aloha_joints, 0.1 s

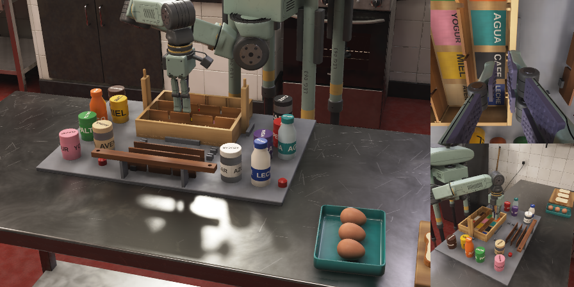R joints 63 108 -67 117 -62 100 -44, 607 8 998, 1 1 -100, 97 26 1, 12. Torso joints 613. Base. Camera 1924 971 1738, -74 -49 -47, -54 84 -3
[1.098, 1.893, -1.161, 2.047, -1.091, 1.753, -0.767, 0.10, 0.613, 0.000, 0.000, 0.000]

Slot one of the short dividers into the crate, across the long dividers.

[0.974, 1.902, -1.243, 1.884, -1.154, 1.750, -0.825, 0.10, 0.613, 0.000, 0.000, 0.000]
